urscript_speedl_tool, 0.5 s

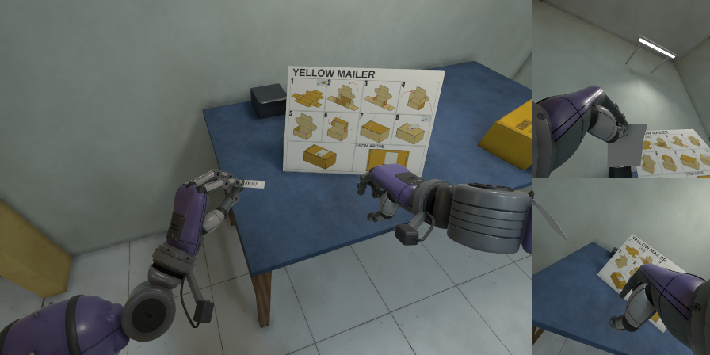R 202 420 311, -10 97 23, -20 -24 95, 25, tips 15 20 124, 15 74 126, 6 44 74, -10 41 66. L -53 350 295, 62 24 75, 18 88 -44, 0, tips 15 -42 124, 21 -52 125, 4 -51 125, -12 -47 120. Base. Head 0 48. Camera 590, 0 74 67, 100 0 0

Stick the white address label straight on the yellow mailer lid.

speedl(in_tool([0.000, 0.000, 0.000, 0.00, 0.00, 0.00]), a=5) # right
rq_move(189) # right
set_thumb([0.000, 0.000, 0.000]) # right
set_index([0.000, 0.000, 0.000]) # right
set_middle([0.000, 0.000, 0.000]) # right
set_ring([0.000, 0.000, 0.000]) # right
speedl(in_tool([0.000, 0.000, 0.000, 0.00, 0.00, 0.00]), a=5) # left
rq_move(255) # left
set_thumb([0.000, 0.000, 0.000]) # left
set_index([0.000, 0.000, 0.000]) # left
set_middle([0.000, 0.000, 0.000]) # left
set_ring([0.000, 0.000, 0.000]) # left
set_base([-0.013, -0.167, 0.229])
set_head([0.00, 0.00])
